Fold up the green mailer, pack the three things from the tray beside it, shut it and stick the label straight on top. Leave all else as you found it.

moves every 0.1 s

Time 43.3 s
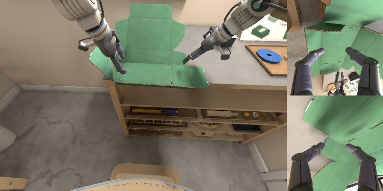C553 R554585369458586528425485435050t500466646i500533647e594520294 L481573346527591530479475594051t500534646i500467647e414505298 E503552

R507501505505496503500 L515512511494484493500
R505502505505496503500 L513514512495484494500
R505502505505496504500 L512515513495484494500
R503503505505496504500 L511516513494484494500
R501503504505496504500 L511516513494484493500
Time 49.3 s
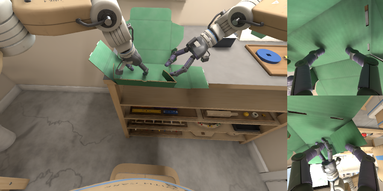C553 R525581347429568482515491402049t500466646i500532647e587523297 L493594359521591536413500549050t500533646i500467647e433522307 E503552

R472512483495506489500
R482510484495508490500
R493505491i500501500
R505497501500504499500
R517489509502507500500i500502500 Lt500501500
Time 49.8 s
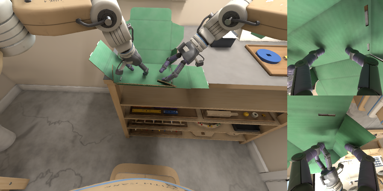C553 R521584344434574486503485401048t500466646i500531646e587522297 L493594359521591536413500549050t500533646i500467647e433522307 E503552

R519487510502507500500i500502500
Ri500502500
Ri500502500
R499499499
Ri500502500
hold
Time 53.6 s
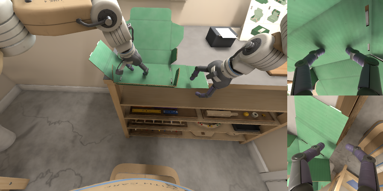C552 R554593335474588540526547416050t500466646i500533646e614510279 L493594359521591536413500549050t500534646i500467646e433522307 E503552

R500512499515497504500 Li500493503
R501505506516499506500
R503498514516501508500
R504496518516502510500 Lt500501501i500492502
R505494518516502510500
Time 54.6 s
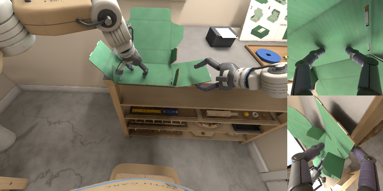C552 R555584343451555568513581443052t500466646i500535647e632528264 L493594359521591536413500549050t500534646i500467647e433522307 E503552

R484473504494490491500i500497500
R483477505492493487500
R482480505491496484500i500496500 Li500491501
R480484505490499483500i500495500
R478486506490500483500i500494500
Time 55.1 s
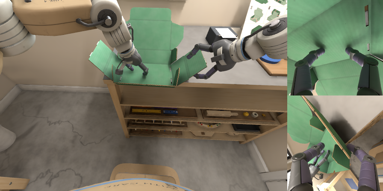C552 R546574345459574553537567435053t500466646i500536647e617508275 L493594359520591536413500549050t500533646i500467647e433522307 E503552

R474487505490499482500
R469488504492497483500i500494499
R461489503495494485500 Lt500502500i500492502
R455492503498491488500e439485512
R452499502501490491500
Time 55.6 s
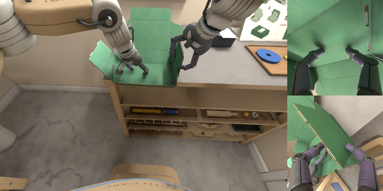C553 R529569347479589541559545433050t500466646i500533647e586495284 L493594359520591536413500549050t500533646i500467646e433522307 E503552

R454504501502489494500
R470505499502493497500
R490501499
R514498498500504503500
R533496497498508505500i500494499 Lt500503501
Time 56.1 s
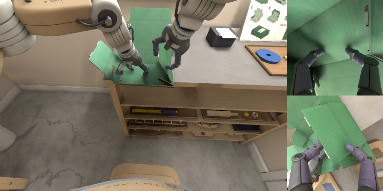C553 R519570347481589541567543439049t500466646i500532646e576495286 L493594359521591536413500549050t500533646i500467646e434522307 E503552

R543497496498510505500
R541500494498509504500i500499500
R539506492498508503500
R537511488498506503500i500502500
R528514474497504502500i500503500e530504488
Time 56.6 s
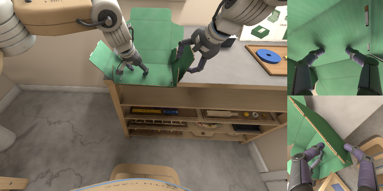C553 R540572344480589541553545428046t500466646i500529646e596497282 L493594359521591536413500549050t500533646i500467646e433522307 E503552

R517513460496502500500i500504501 Lt500503501
R509509452491500499500
R509506454486500500500
R520511467486502504500
R533518482490505508500
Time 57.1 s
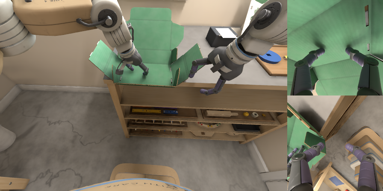C552 R549578323478594527550534420050t500466646i500533647e609498275 L493594359521591536413500549050t500533646i500467646e434522307 E503552

R540522489492506510500
R538520492493506509500
R522512495496504505500e519514488 Li500492503
R507503498
hold
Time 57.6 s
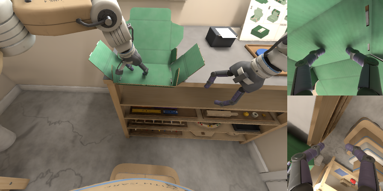C552 R564587319469593520539532414050t500466646i500533647e623508268 L493594359521591536413500549050t500534646i500468647e433522307 E503552

Li500491502
hold
hold
Li500491502
R499498500
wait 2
R499499500 Li500490502
Li500490501
R499500504497502503500
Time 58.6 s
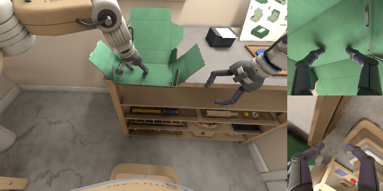C552 R564586320469593520539532414050t500466646i500533647e623508268 L493594359521591536413500549050t500534646i500467647e433522307 E503552

R499501511493505508500
R500502517489508512500
R500502519488509514500
R500502519489508514500
R500502519489508513500
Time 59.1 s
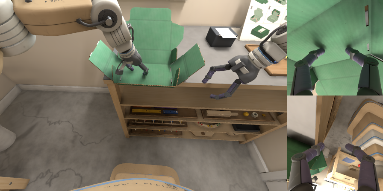C552 R563588328452587508522521405050t500466646i500533647e622514272 L493594359520591536413500549050t500533646i500467646e433522307 E503552

R499502520489509514500
R498503522490509515500
R496505526493509516500
R493506532496509517500
R491507535499509517500
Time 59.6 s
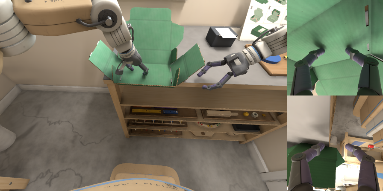C553 R561590342430572504502508400050t500466646i500533647e618525281 L493594359520591536413500549050t500533646i500467646e433522307 E503552

R490507536500509518500
R492505527501507514500 Li500491502
R496502512501504507500
hold
hold
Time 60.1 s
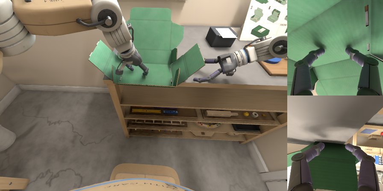C553 R558592353418557511492507401050t500466646i500533647e615535285 L493594359520591536413500549050t500533646i500467646e433522307 E503552

hold
Rt500497501i500504501
Rt500479501i500521501
Rt500456495i500545495
Rt500445485i500559484 Li500491503
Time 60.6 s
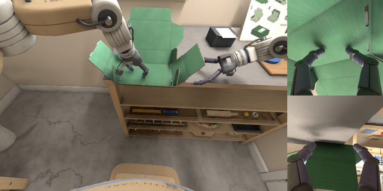C553 R558592353418557512491508401113t500434645i500563647e615535285 L493594359520591536413500549050t500533646i500467646e433522307 E503552

Rt500455480i500547481
Ri500529484
Rt500489492 Lt500503500
Li500490502
Ri500501499
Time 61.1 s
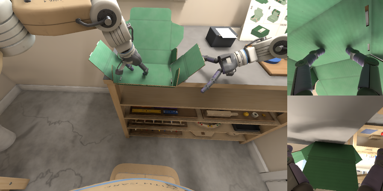C553 R558592353418557512491508401126t500398627i500603629e615535285 L493594359521591536413501549050t500534646i500467647e433522307 E503552

Rt500499498
R495500501500500499500
R483505504500500496500
R471509507500500493500
R466511508499500491500 Li500489502
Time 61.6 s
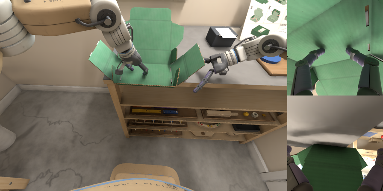C553 R550595355422562511492508401126t500398626i500603629e611535288 L493594359521591536413501549050t500534646i500467647e433522307 E503552

R467510508499501492500
R468509508500501493500
R470507506500500494500
R474503503 Lt500502501
R477500501
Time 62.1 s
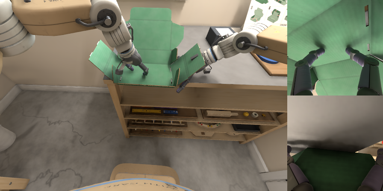C553 R536600359429569511492507401126t500398626i500603628e599535294 L493594359521591536413501549050t500533646i500467647e433522307 E503552

R478499501
R480497501
R488493500
R493488499
R493483499t500501500i500498501
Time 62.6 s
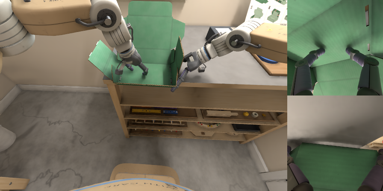C553 R530598359429569510493508401126t500398626i500604627e595534296 L493594359520591536413500549050t500534646i500468646e432522307 E503552

R493480498i500498502 Lt500502501
R494479496 Li500488502
R495480494i500498501
R496486495 Lt500500501i500487502
Ri500497503
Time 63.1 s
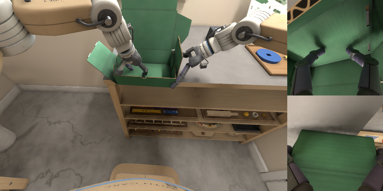C553 R529591357429569511493508401126t500399627i500601630e598531295 L493594359520591537413500549050t500535647i500468646e433522307 E503552

hold
Rt500499499i500499500 Li500487502
Rt500500501i500498501 Lt500501500
Rt500505504i500492506 Lt500500499
Rt500511508i500487509
Rt500515510i500481513
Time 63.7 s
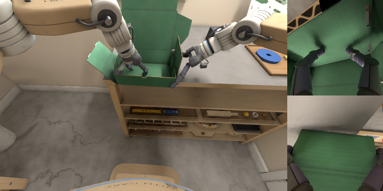C553 R529591357429569511493508401126t500401629i500600630e598530295 L493594359520591536413500549051t500535646i500468646e433522307 E503552

Ri500482512 Lt500499500
Rt500511507i500481511 Li500486502
Ri500482510
Rt500509505i500482509
R496500500i500483509 Lt500498501
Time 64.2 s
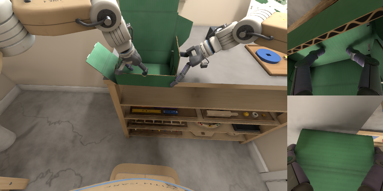C553 R529590357429569511493508401126t500409633i500593635e598530295 L492594359520591536413500549051t500535646i500468646e433522307 E503552

hold
R496501500 Li500486502
Li500486502
R496502500
Lt500498500i500485502
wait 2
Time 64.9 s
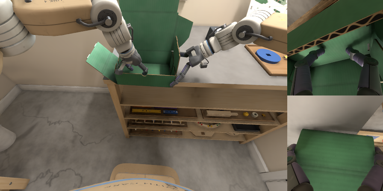C552 R529591358429569511492508401126t500410634i500593634e598530295 L492594360520591537413500548050t500534646i500467646e433522307 E503552

L500488498
L499469499500501500500
Rt500510507i500480510 L489457505504504499500t500500499i500498500
R500500497t500511507i500481509 L476460507505508500500t500501500i500510499
Rt500512507i500481508 L466465511506510499500i500512499e468482493
